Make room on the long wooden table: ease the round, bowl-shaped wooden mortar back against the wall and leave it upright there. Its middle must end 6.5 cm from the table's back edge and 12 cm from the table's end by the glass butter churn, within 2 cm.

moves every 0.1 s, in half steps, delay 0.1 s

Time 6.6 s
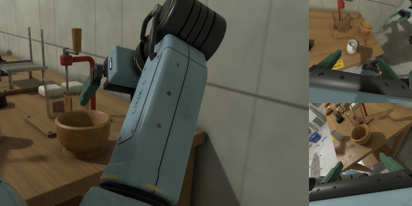C517 R484541372455565560588524540110e484554288 L355527413579561509520489403110e260539380

hold
R490508508498504502500
R475520521492510504497
R458536534486518505500
R444548544482524505500
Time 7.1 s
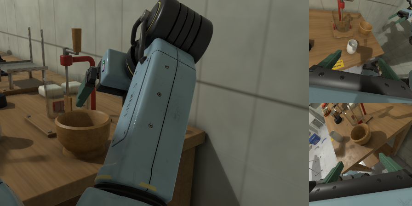C517 R480544375457567560590527534107e484555288 L355527413579561509520489403110e260539380

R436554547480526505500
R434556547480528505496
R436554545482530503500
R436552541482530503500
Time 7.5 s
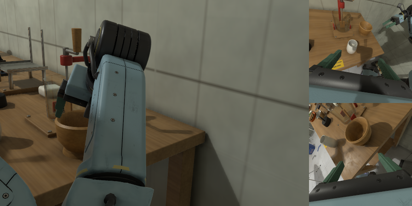C517 R466556385466575557593535511103e485554289 L355527413579561509520489403110e260539380

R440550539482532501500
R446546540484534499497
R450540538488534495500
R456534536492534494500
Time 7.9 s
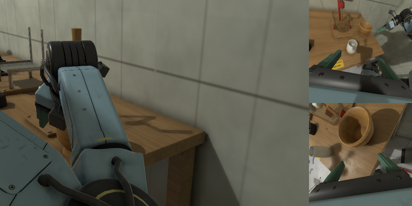C517 R454567394479582554592534483100e491549298 L355527413579561509520490403110e260539380

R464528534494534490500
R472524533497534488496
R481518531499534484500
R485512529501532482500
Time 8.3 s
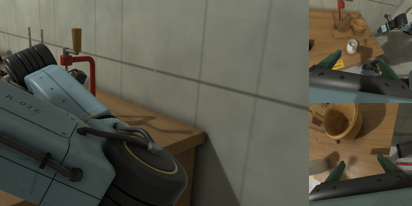C517 R447573401501585553587525458096e495545316 L355527413579561509520490403110e260539380

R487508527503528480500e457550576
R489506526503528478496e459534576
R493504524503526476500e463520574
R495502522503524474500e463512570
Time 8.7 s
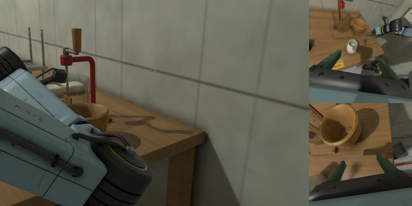C517 R444574407526581552579513440092e486555334 L355527413579561509520490403110e260539380

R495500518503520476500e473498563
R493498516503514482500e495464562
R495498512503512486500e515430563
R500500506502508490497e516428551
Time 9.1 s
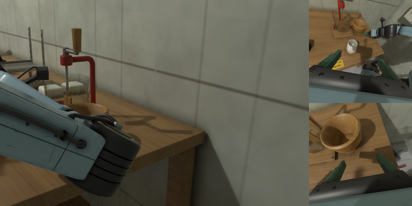C517 R443574411545574549571503430092e481553348 L355527413579561509520489403110e260539380

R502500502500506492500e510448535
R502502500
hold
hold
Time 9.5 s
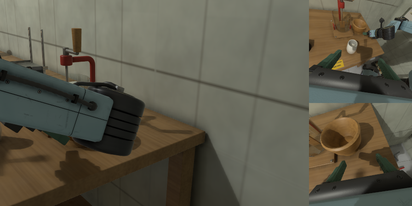C517 R444574412551572547568500427089e483542356 L355527413579561509520489403110e260539380

hold
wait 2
R491506522e491492518
R484512543500502500500e482486535
R484512551e478484539
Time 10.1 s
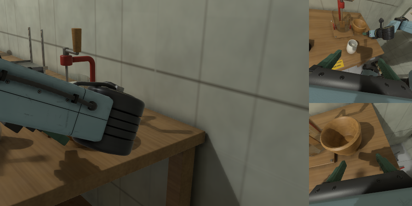C517 R443575413551572547568500427089e483542358 L355527413579561509520490403110e259539380

R488512551e480484535
R500510552500502500500e489480528
R510508548e493474522
R520504537e506470510
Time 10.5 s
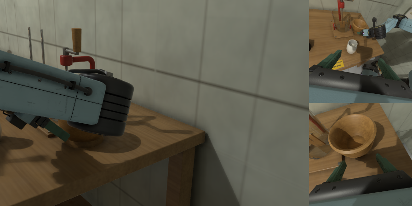C517 R441578425552572546567499426089e479538366 L355527413579561509520489403110e260539380

R529500525502500500500e514468501
R539500524e518462497
R553500532502500498500e520464493
R564500539502500498500
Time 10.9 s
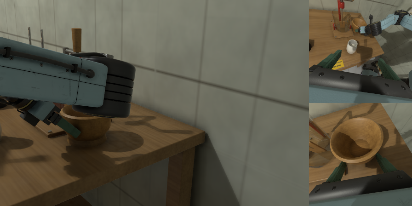C517 R447578432552572546567500425090e480531367 L355527413579561509520490403110e259538380

R572498545502500498500
R576498547502500498500
R576498547502500498500
R574498545504500496500
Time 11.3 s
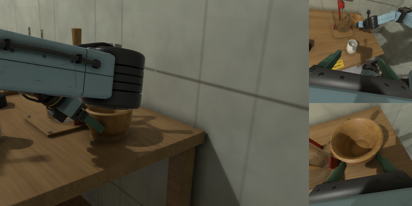C517 R461579441553570547567500426089e484527364 L355527413579561509520489403110e260539380

R574496545
R574498545502502498500
R574498545502502498500
R576498545502500496500
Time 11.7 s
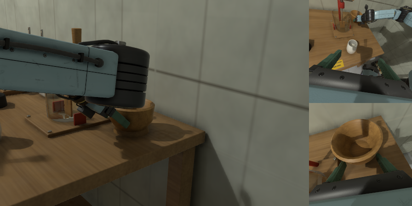C517 R477578451554569549567500426090e486526362 L355527413579561509520490403110e260539380

R576498545504500496500
R568500543e491494514
R560502537502502498500
R549500530
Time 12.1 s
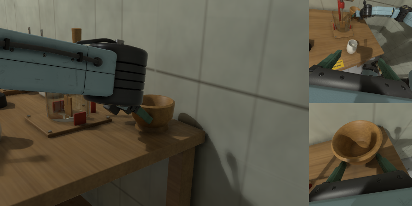C517 R493578461555567550567500426090e485525364 L355527413579561509520490403110e260539380

R537500522
R523500515502500498500
R516500511
hold
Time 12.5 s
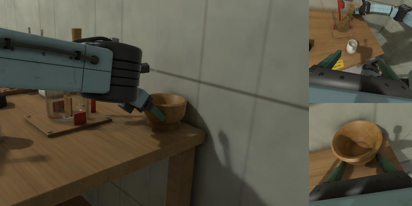C517 R501578466556566550567500425089e483525367 L355527413579561509520489403110e260539380

R502500502
hold
hold
R485490485498500500504
R465480468498500502511
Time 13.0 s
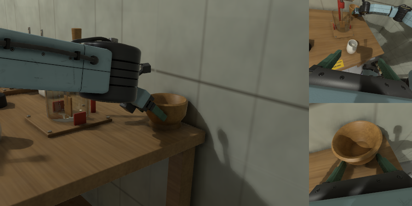C517 R502578466556566550567500425090e482525367 L355527413579561509520489403110e260539380

R450462456498500504500
R442446449496500504506
R446436454496500506500
R454434460496500506504
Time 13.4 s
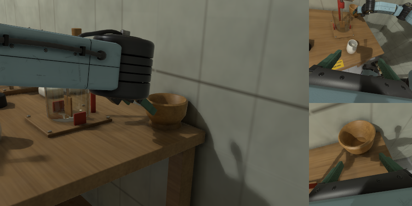C517 R491568456554568549567500426107e487522362 L355527413579561509520489403110e260539380

R465444468496500504500
R477458479
R488478489
hold
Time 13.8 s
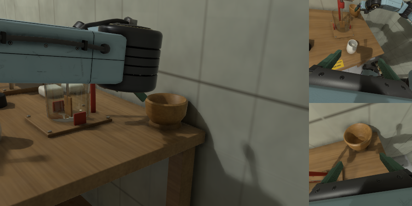C517 R485557451553570548567500426110e490517359 L355527413579561509520489403110e260539380

hold
hold
hold
hold
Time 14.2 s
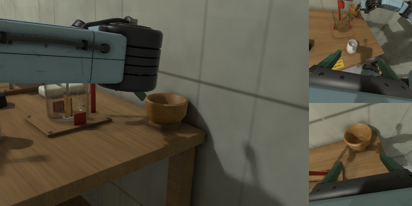C517 R484557450553570547567500426110e490517359 L355527413579561509520489403110e260539380

hold
hold
hold
hold
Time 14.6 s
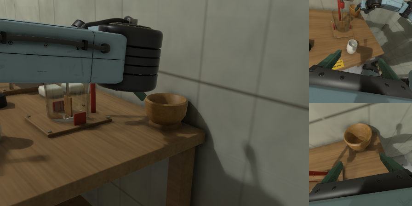C517 R484557450553570547567500426110e490517359 L355527413579561509520489403110e260539380

done
